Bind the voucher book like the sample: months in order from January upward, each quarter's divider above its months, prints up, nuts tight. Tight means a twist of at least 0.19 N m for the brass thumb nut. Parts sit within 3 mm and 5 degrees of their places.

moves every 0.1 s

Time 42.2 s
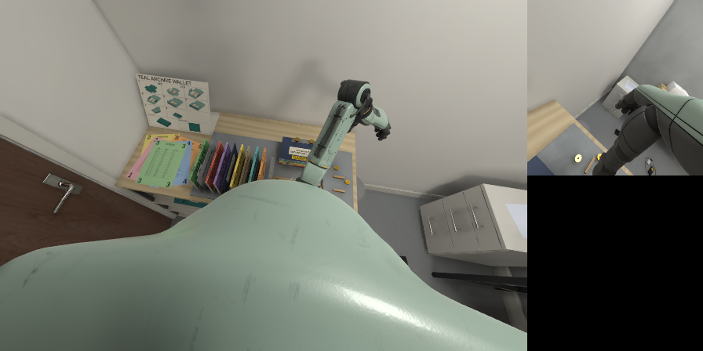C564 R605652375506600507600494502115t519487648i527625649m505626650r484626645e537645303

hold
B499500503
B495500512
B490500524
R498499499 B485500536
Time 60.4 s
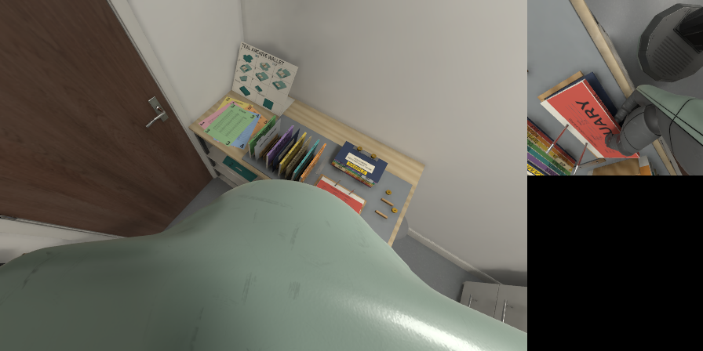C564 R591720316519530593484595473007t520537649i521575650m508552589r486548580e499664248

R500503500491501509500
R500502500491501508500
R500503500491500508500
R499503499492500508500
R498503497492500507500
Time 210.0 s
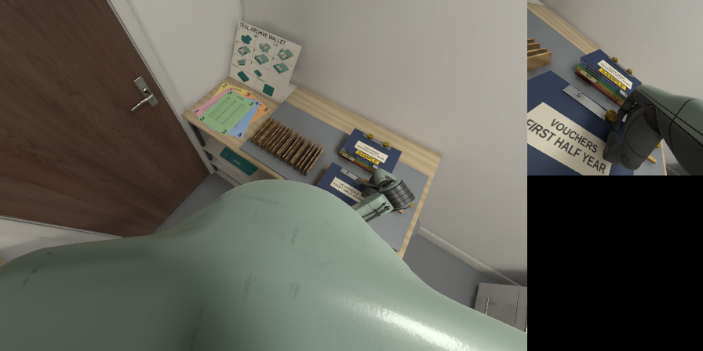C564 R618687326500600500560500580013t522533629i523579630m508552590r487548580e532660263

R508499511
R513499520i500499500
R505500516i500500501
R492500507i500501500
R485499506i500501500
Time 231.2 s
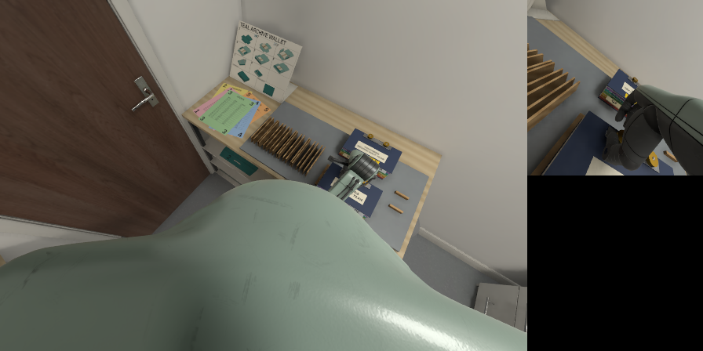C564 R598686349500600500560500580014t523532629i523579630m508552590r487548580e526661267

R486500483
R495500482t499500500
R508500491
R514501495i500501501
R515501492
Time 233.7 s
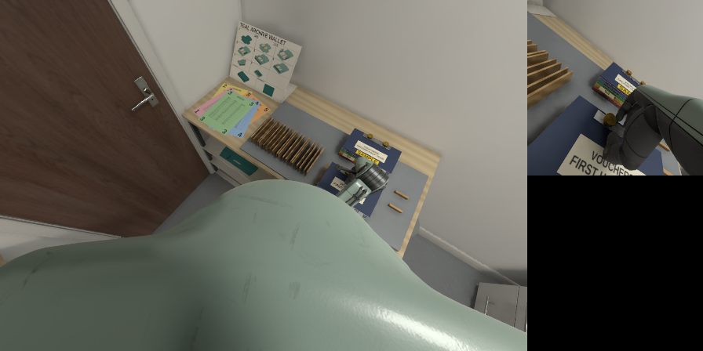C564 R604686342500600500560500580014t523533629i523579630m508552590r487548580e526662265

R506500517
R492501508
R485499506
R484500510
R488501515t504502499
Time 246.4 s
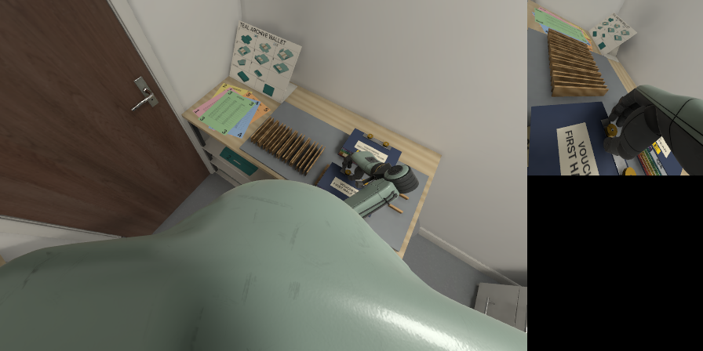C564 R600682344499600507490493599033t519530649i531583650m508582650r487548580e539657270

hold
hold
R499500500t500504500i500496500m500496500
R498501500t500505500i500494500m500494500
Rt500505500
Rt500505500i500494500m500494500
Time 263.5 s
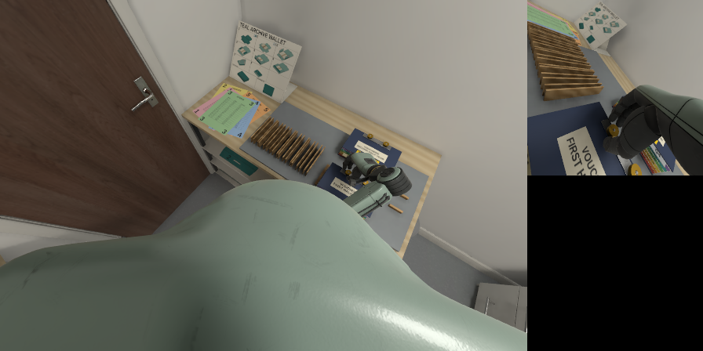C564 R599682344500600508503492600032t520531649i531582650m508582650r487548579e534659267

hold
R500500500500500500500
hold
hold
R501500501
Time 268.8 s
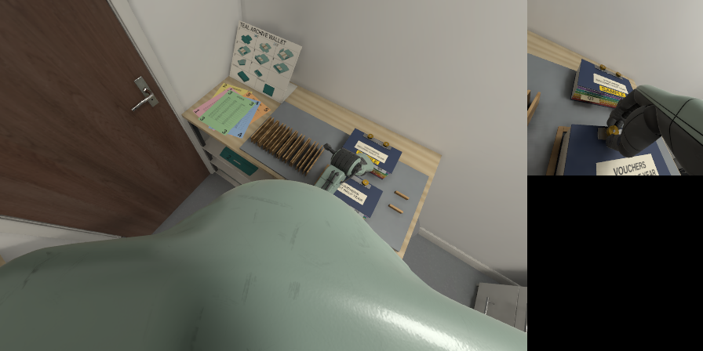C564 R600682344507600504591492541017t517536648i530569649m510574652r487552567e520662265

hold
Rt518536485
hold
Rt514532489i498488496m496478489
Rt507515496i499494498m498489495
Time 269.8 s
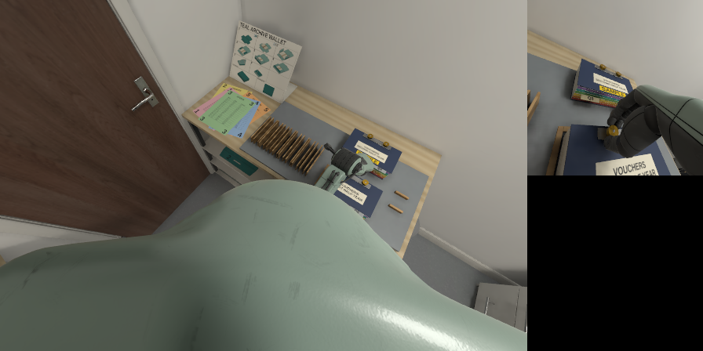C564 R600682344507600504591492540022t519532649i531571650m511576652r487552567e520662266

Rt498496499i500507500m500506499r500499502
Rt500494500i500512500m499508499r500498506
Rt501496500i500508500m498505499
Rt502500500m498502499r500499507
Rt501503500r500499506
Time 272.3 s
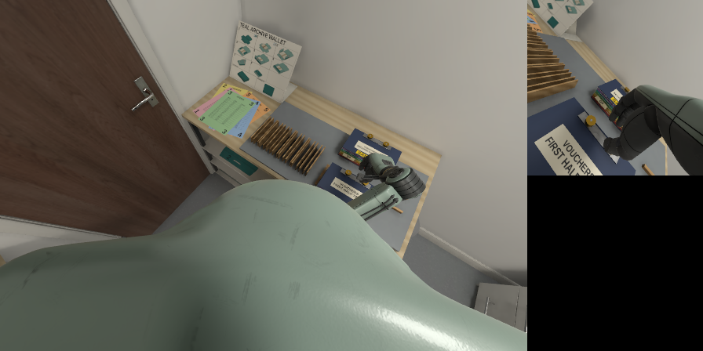C564 R609673337502600506533493594034t519530648i531583650m508583649r487549579e537659267

R508501493501482501500
R509502493501483500500
R509504493500483500500
R508506494499483501500
R507510495500485501500
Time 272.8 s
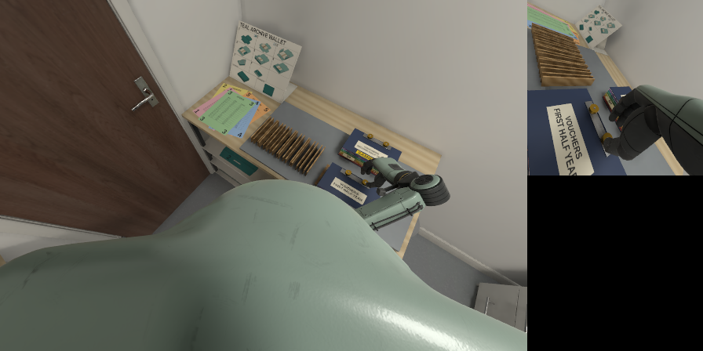C564 R614675333499600507497493600034t519530648i531583650m508583649r487549579e547654268

R506514496500488500500
R503516497500493500500
R500516499
R499510499
R499503500
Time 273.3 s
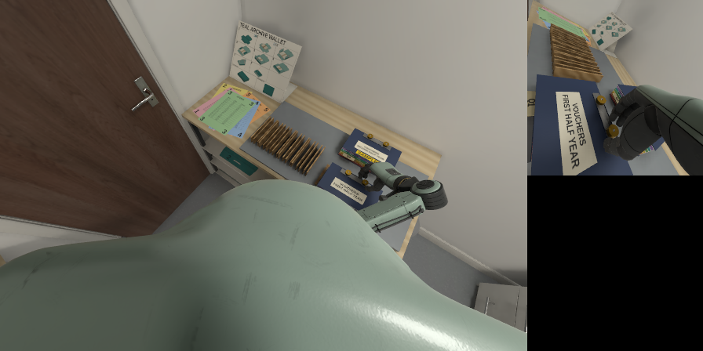C564 R615682332498600507488493599034t519530648i531583650m508583649r487549579e549654268

hold
hold
R501500501500500499500t500501500i500499500m500499500
R501501501t500505500i500496500m500496500
R501501501500499499500
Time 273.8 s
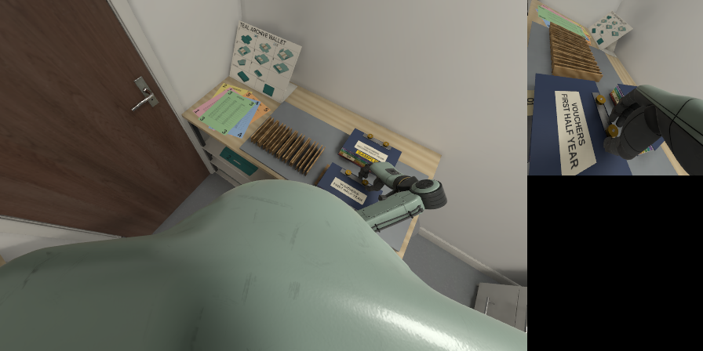C564 R616682332499600507488493599030t519532649i531580650m508581649r487549579e549654268

Ri500496500m500496500
R500501500t500499500i500496500m500496500
R500501500500502500500t500499500i500496500m500496500
R500501500500508500500i500496500m500496500
R500501500500515500500i500496500m500496500
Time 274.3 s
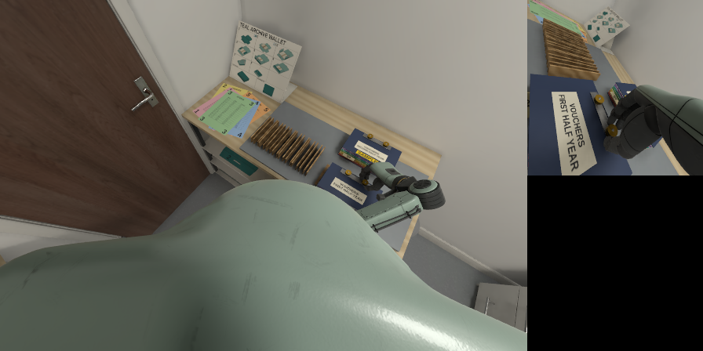C564 R616682332500600507496493600023t520532649i531574650m508574649r487549579e548654267

R499501500500518500500i500496500m500496500
R499501500500519500500i500496500m500496500
R500501499500519500500i500501500m500496500
R500501499500519500500t500508499i499498499m500498499
R500501499500519499500t502521495i498492497m499492496r500500497
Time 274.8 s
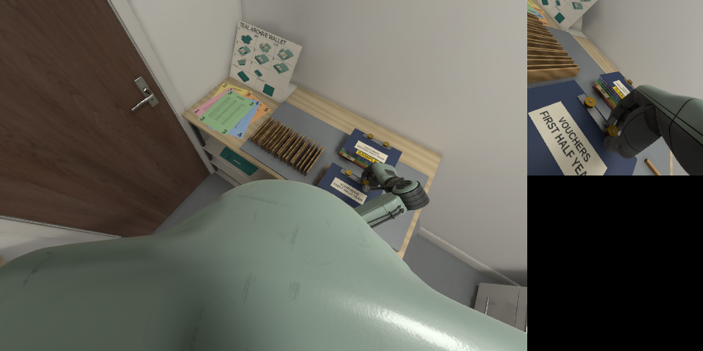C564 R616682332502600506531493595019t519533649i531572650m508572650r487549579e539658265

R500501499500519499500t503531489i498485495m499487493
R500501500500518499500t504532488i497484494m499485493r500500496
R500500500500518500500t504532488i497482494m499485493r500500497
R500500500500519500500i496482493m499485493r500500497
R500500500500519499500r500500497
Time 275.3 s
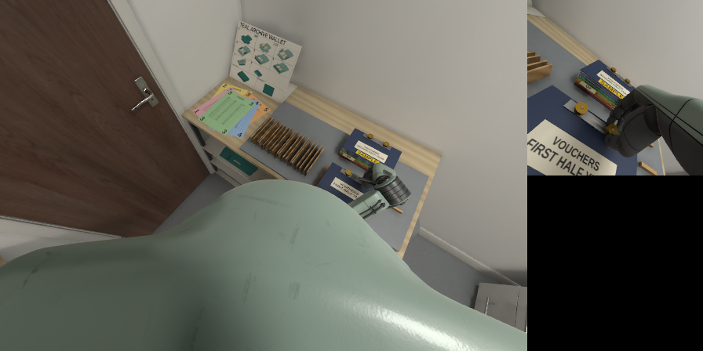C564 R616682332504600505559493580015t519537648i531571650m507569649r487549574e530661263

R500500500499518499500t504528490i497484494m500488495r500500497
R500500500499518500500t503522493i498487495m500491496r500501497
R500500500500519500500r500501497
R500501500500519500500r500501497
R500501500500518500500
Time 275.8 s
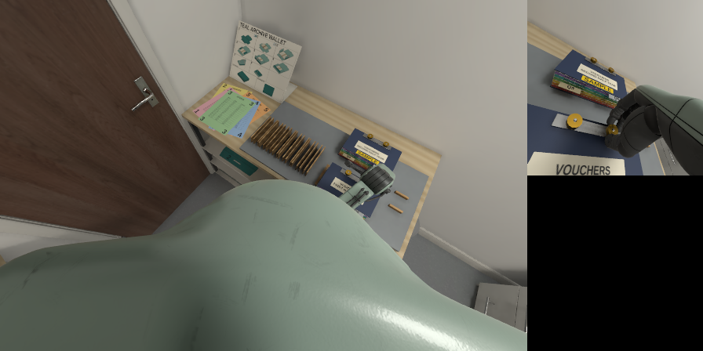C564 R616682332506600503586493551015t519536648i532571650m507570649r487550569e526662264

R500501499500518500500r500501498
R500501499499519500500
R500501500499518500500
R500500500500510500500m500491496r499501500
R500500499500503500500t504526491i496486495m500489495
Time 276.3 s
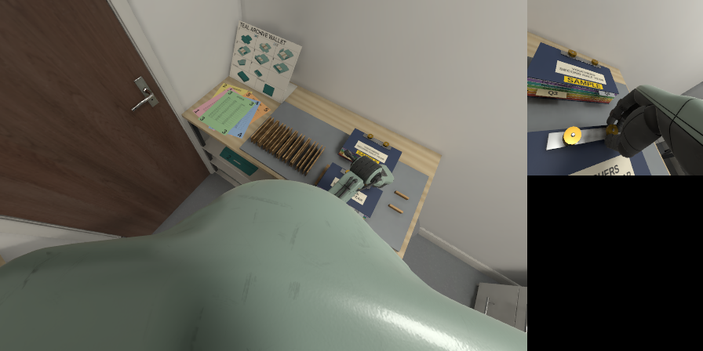C564 R616682332507600501596493526015t519536648i532571650m507570649r486551568e525661266

Rt504529490i496484494m500488495
Rt504532488i496482493m500486494
Rt504532488
Rt503524492i497486495m499490496
Rt501508498i499495499m499497499
Rt500499500i500501500m500501500
hold
Ri500501500m500501500
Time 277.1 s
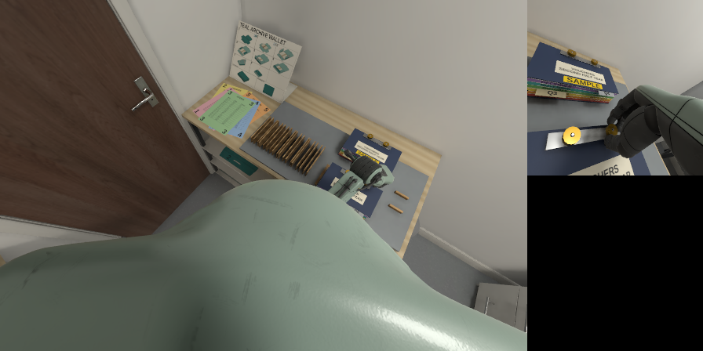C564 R616682332507600501596493526019t520534649i531573650m508571649r486552568e525661266

Rt499500500m500501500
Rt500498500i499502500m500503500
Rt500494500i499508499m500510500r500499503
Rt500493500i499510499m500513500r500499506
Rt500493500i500506500m500509501r500499506
R500500500500499500500m500502500r501499506
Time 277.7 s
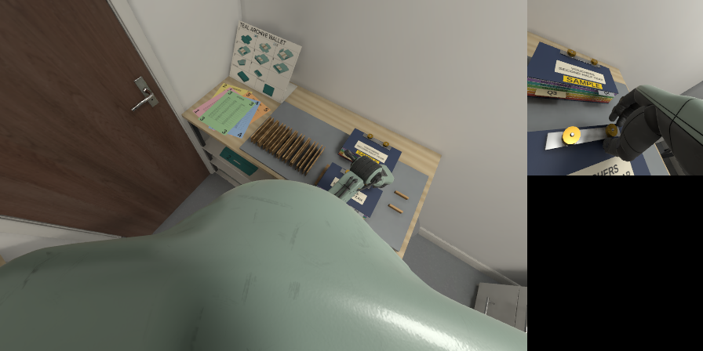C564 R616682332507600501596493527036t519528648i531583650m508583650r486550574e525661266

R500500501500494500500i500499500r501499505
R500499501500490500500i500499500r501498505
R500499500500492500500r500499503
R500499499t500502500
Rt500504500
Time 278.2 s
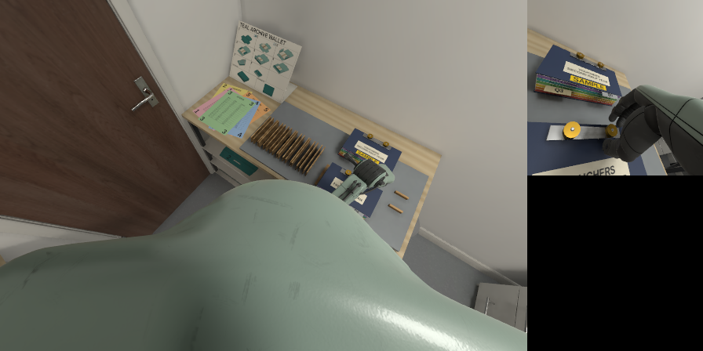C564 R616682332507600502593493537036t519527648i531582650m508582649r487549579e525662266

Rt500505500
R500500500500499500500t500503500
R500500500501496500500
R500500501501492500500
R500500501501490500500
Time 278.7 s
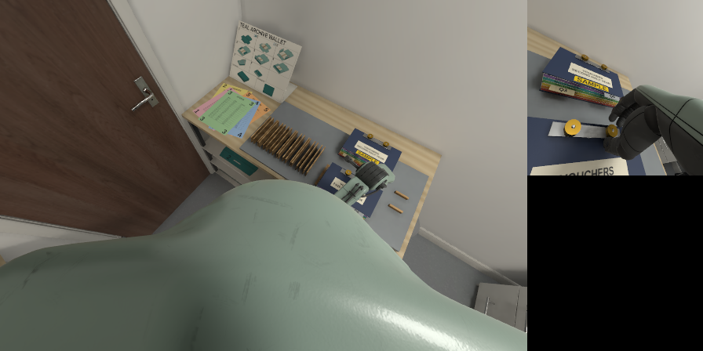C564 R616682332506600503589493545033t520530648i531582650m508582649r487549579e525662265

R499500500501489500500
R499500500501487500500
R500500500500484500500
R501500500500482500500
R500500500501481500500
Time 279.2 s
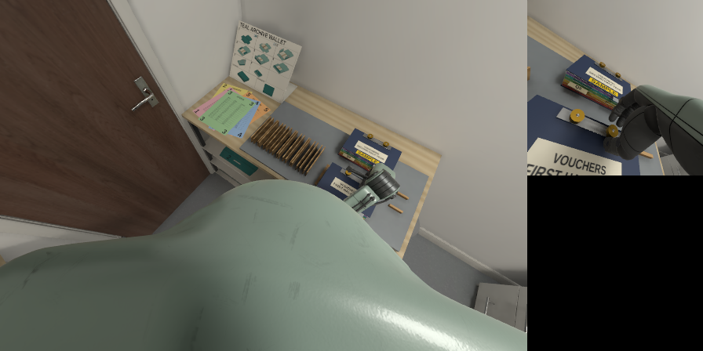C564 R616682332505600505572492569033t520530648i531582650m508582649r487549579e527662263

R500500500501481501500
R500499500500482501500
R500499500500482500500
R500500500500482500500
R501500500500482500500
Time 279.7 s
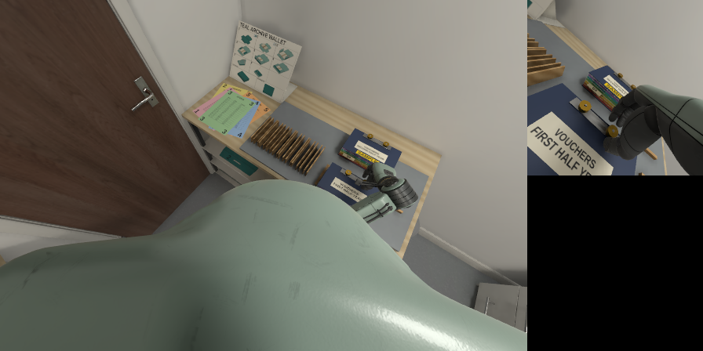C564 R616682332503600507544492590033t520530648i531582650m508582649r487549579e533660264

R500500500500482501500
R500500500500482501500
R500500500500482500500
R501500500500482500500
R500500500500482501500
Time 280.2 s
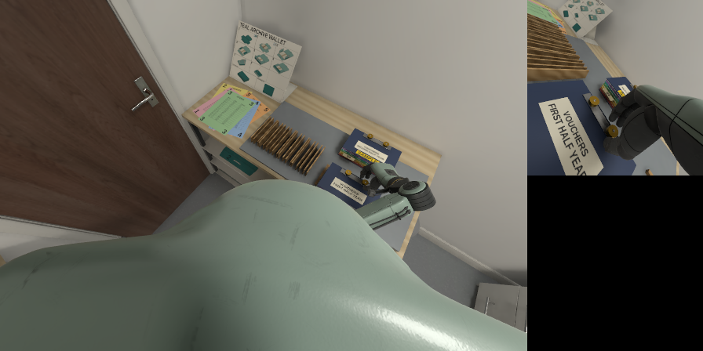C564 R616682332500600507510493599033t520530648i531582650m508582649r487549579e542657266

R500500500500482501500
R500500500501483500500
R500499500501490500500
R500499500500497501500
hold
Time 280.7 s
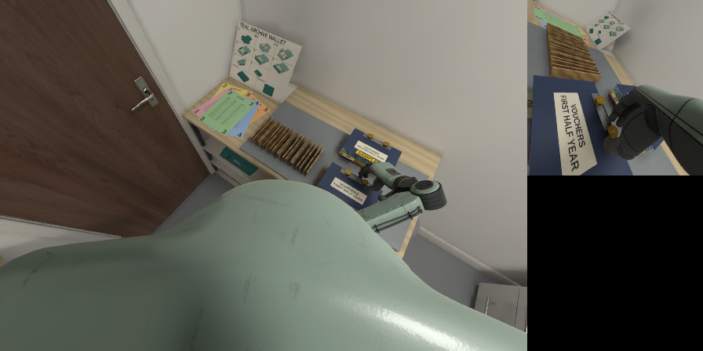C564 R615682332498600508490492599033t520530648i531582650m508582649r487549579e549654268

hold
R500501500499499499500t500501500i500498500
R500502500499498499500t500504500i500495500m501496500
Ri500495500
R500501500t500504500i500495500m500496500
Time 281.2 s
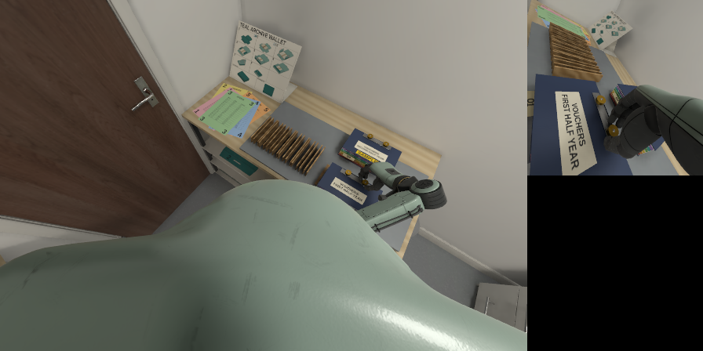C564 R615682332498600507489493599026t520533649i531578650m509579649r487549579e549654268

Rt500504500i500495500m500496500
R500501500500501500500t500499500i500494500m500496500
R500501500500508500500i500494500m500496501
R500502500499516499500i500494500m500496501
R500502499499519499500i500493500m500495500
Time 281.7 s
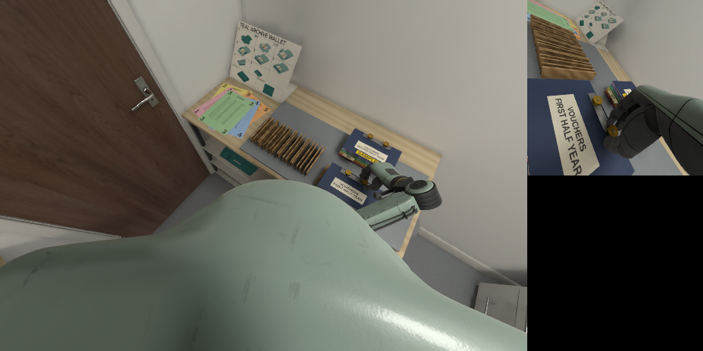C564 R616682332500600507504493600021t520532649i531571651m508573651r487549579e546655267

R500502499500519500500i500499499m500494499
R500502499500519500500t500507499i499495498m500496498
R500502499499519500500t501520495i498490496m499491495r500500497
R500502499499519499500t503531489i497485494m498485492
R501502498500520499500t504533488i496484494m498483492r500500496
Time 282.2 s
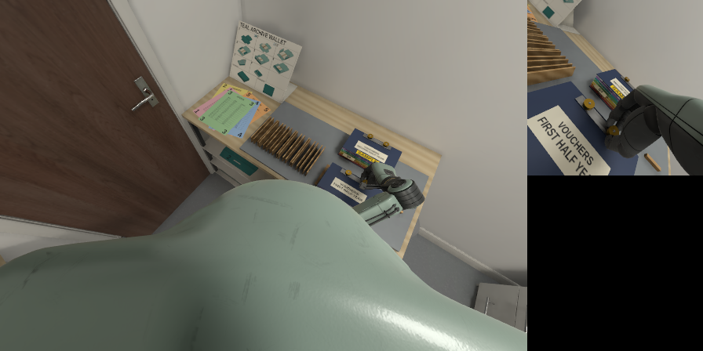C564 R615682332502600506539493592015t519536648i532567649m507572650r487549577e537659265

R501501499500520500500t505533488i496484494m499482492r500500497
R502501499499519500500r500500497
R502501499499519499500m500482491r500500497
R501501498500519499500r500501497
R501501498500519499500
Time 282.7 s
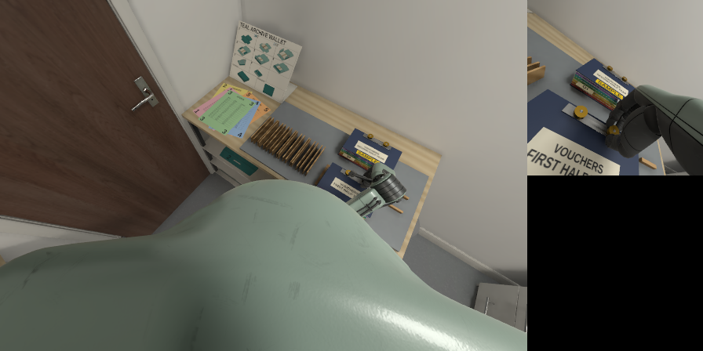C564 R616682332504600505568493573014t518536648i532567650m508572650r487549572e529661263

R501501498499520500500i496484493r500501497
R501501498499520500500
R501501498500519499500r500501497
R501501497499519499500
R501501497499520500500
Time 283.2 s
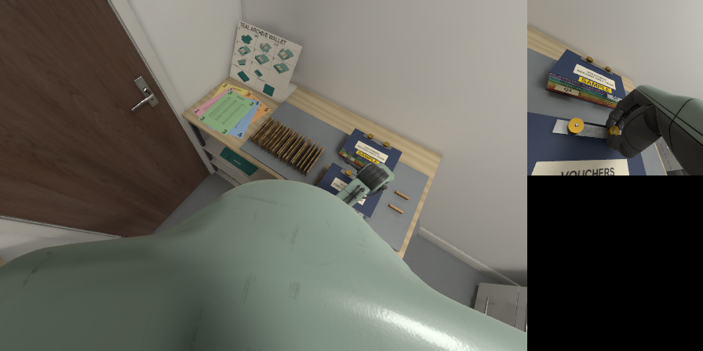C564 R616682333507600503589493544014t515537648i531565649m509574651r487551568e525662264

R502501497499521500500t510531488i496486494m498478489r500501499
R502501496499519500500
R501501495499512501500t513532488i497489495m497476488
R501501494499506501500t514532488m497477489
hold
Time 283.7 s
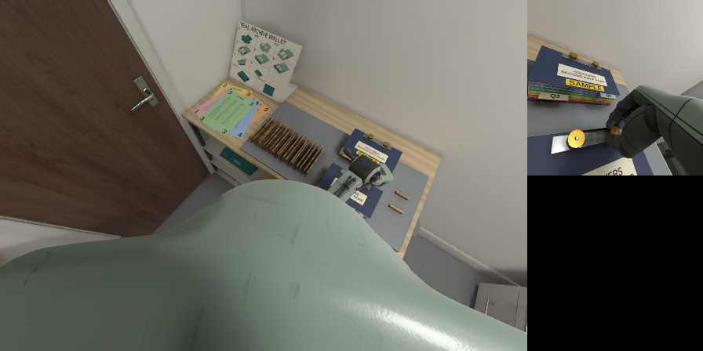C565 R615682333507600502596492526014t517537648i531563648m510576652r487552567e525661266

hold
Rm497475487
R500499499500500500500
hold
hold
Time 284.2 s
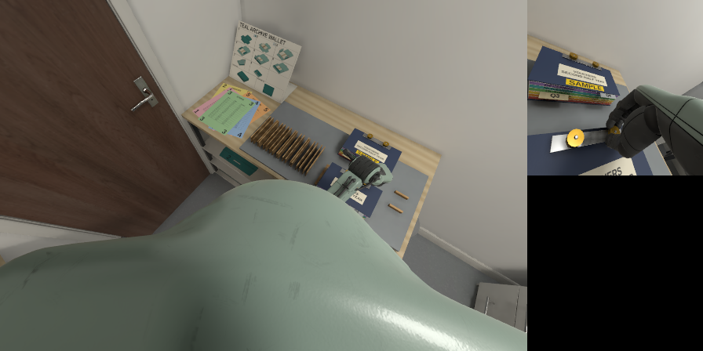C564 R615682334508600503596492527014t519537648i531564649m511575651r487552567e524662266

hold
R500500500500500500500
hold
hold
hold
Rt509530489i497491496m496477488
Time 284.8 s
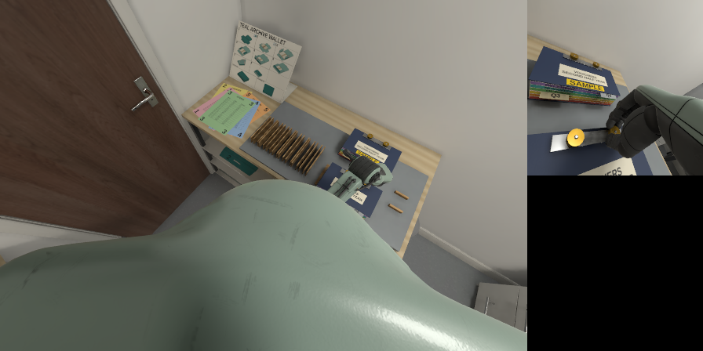C564 R615682333508600503596492528013t519537648i531564649m511574651r487552567e524662266

Rt505515496i499495498m497488495
Rt500499500i501500500m499500500
Ri501500500m500501500
Ri500501500m501501500
Rt501500500i499501500m501501500
Rt501499500i499502500m500502500
Rt501495500i500506500m500506499r500499501
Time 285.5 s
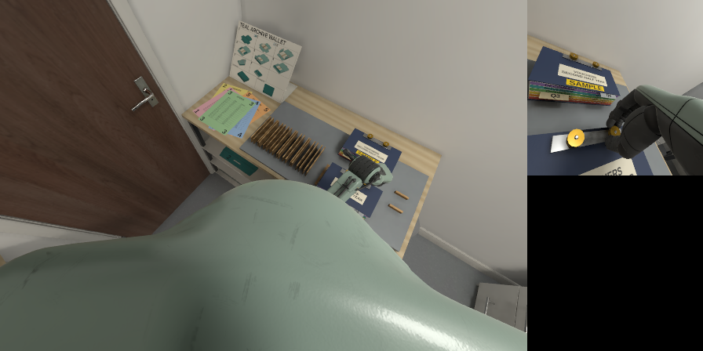C564 R615682334508600503596492527018t519534648i531566649m511577652r487552567e524662266

Rt501491500i500514500m498507499r500498506
Rt501493501i500514501m498505499
Rt500498500m498501499r500499507
Rt500502500r500499506
Rt500504500r500499506
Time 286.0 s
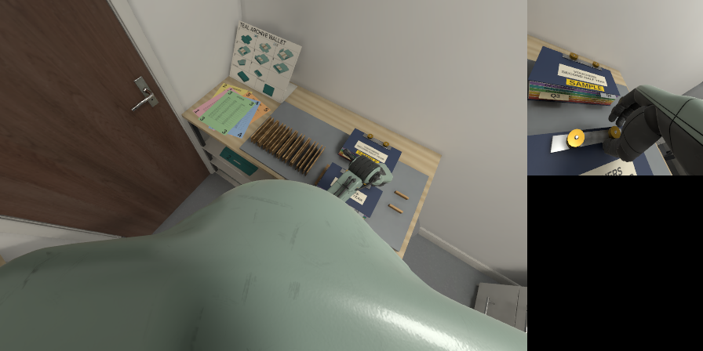C564 R615682334508600503596492527035t520527648i531581650m509583650r487549576e524662266

R501500498499498501500m499499500
R502500495498493501500
R501499496499492500500
R500499498500496500500
hold
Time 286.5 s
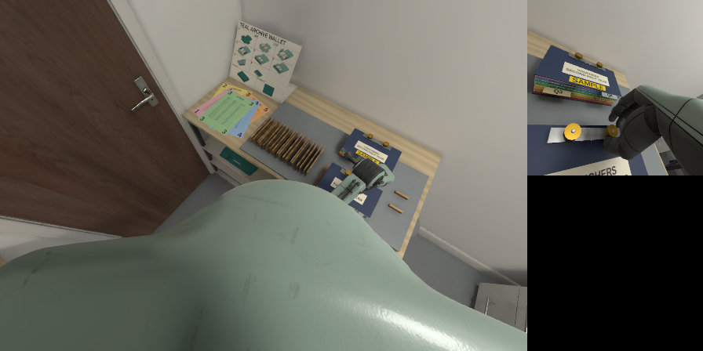C564 R616682332507600502593493535032t520530649i531582650m508582650r487548579e525662266

hold
hold
hold
hold
R500501499
hold
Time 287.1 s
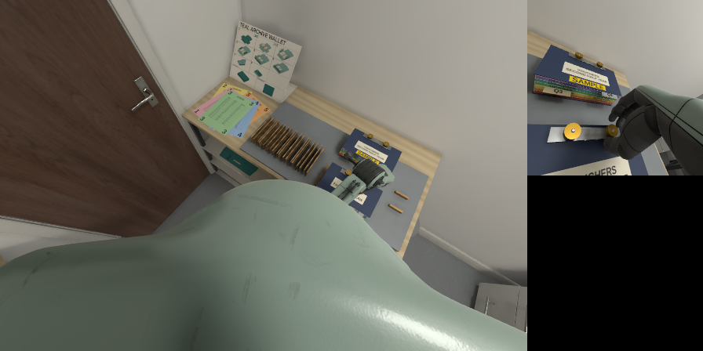C564 R616682332506600502593493535032t520530649i531582650m508582650r487548579e525662265

hold
R500500500500499500500
R500500500500495500500
R499500500500491500500
R500499500501490500500
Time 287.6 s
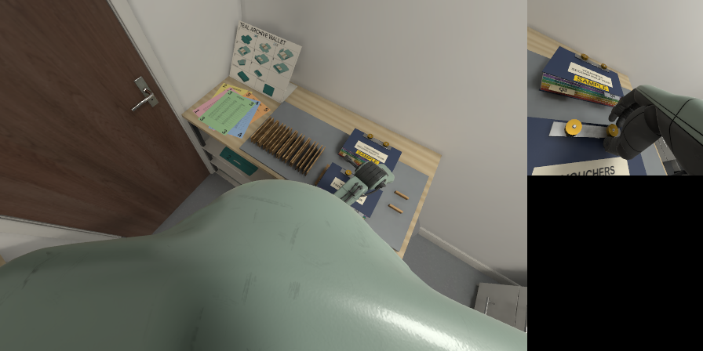C564 R616682332506600503590493543032t520530649i531582650m508582650r487548579e525662265

R500499500501490500500
R500500500500486500500
R500500500500483500500
R500500500501482500500
R500500500501481500500
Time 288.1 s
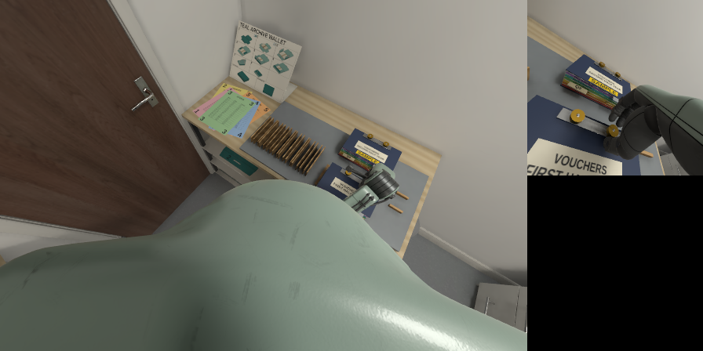C564 R615682332505600505573493568032t520530649i531582650m508582650r487548579e526662263

R501500500500481501500
R501500500500482501500
R500500500500482500500
R499500499500482500500
R500500499500481500500
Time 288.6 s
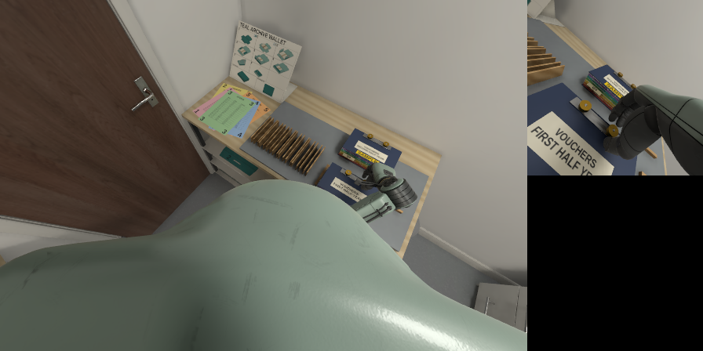C564 R615682332503600506545493589032t520530649i531582650m508582650r487548579e533660264

R501500500500481501500
R501500500500482501500
R500500500501482501500
R500499500501482500500
R500500500500481500500
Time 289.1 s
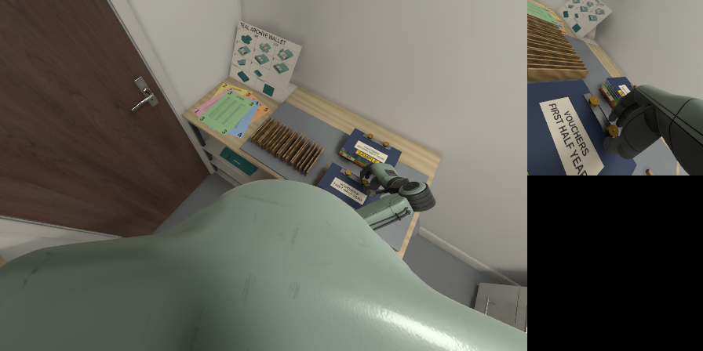C564 R615682332500600508510492599032t520531649i531582650m508582650r487548579e542657266

R500500500500481500500
R500500500500483501500
R500500500500490501500
hold
hold
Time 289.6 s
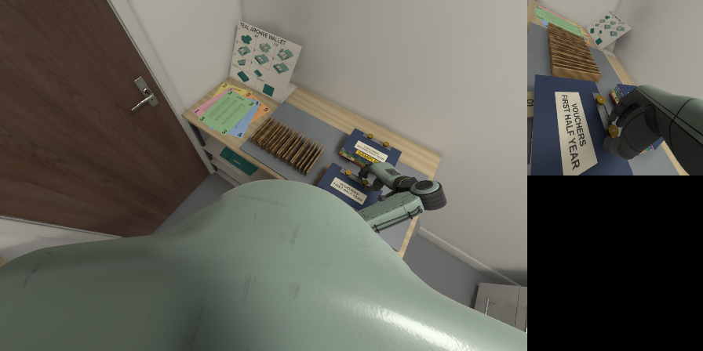C564 R615682332498600507490492599032t520531649i531582650m508582650r487548579e549654268

hold
R500500501500500499500t500501500i500498500m500498500
R501501501499499499500t500504500i500495500m500495500
Rm500495500
Rt500504500i500495500m500495500
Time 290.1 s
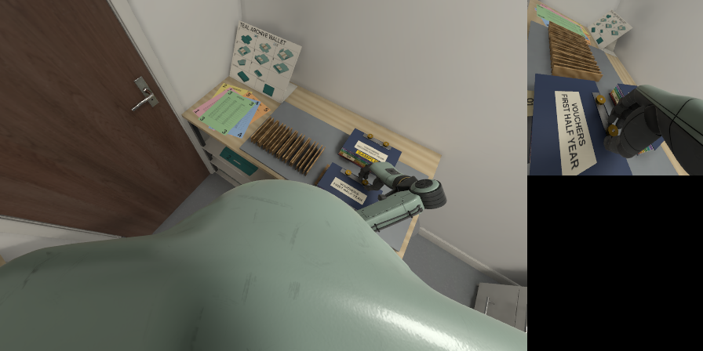C564 R616682332499600507489493599025t520533649i531578650m508577650r487548579e549654268

Rt500499500i500495500m500495500
R500501500500501500500i500494500m500495500
R500501500500508500500i499494500m500495500
R500501500500515500500i499493500m500495500
R499501500500519499500i500494500m500499500
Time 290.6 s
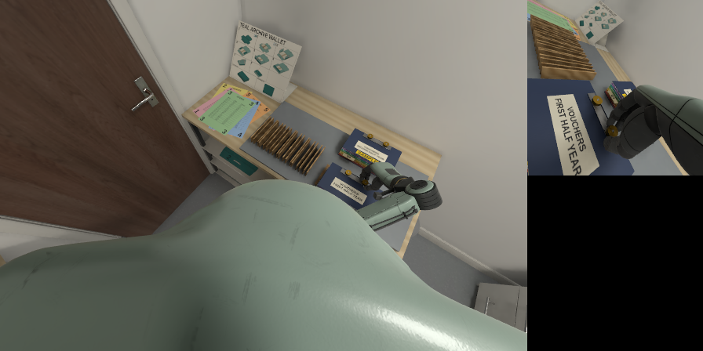C564 R616682333500600507504493600020t520531649i531570651m508571651r487548579e546655267

R500501499500519499500t500508498i500497498m500497498
R501502498500519500500t502521494i498493496m500491495r500500497
R501501499500520500500t503532489i497487494m499485492r500500496
R501500499499520499500t504533488i497484494m499483492
R501500499499519499500i497484494r500500497
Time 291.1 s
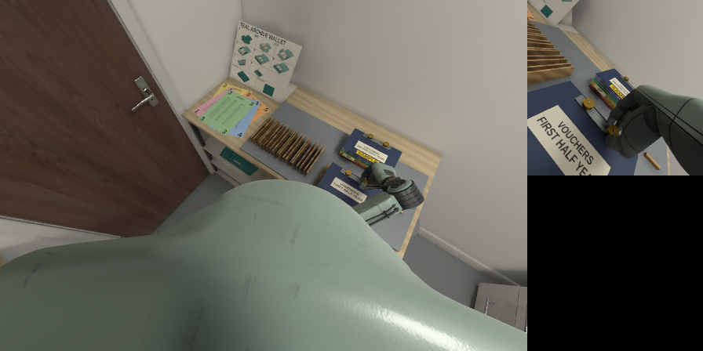C564 R616682332503600506539493592015t518536648i532568649m508571650r487549576e536659264

R501500499500519499500t506531489r500500497
R502500499500519499500m498482491r500500497
R501500499500519500500i496486494r500501497
R501500499500519500500t508531488r500501497
R502500499499519499500
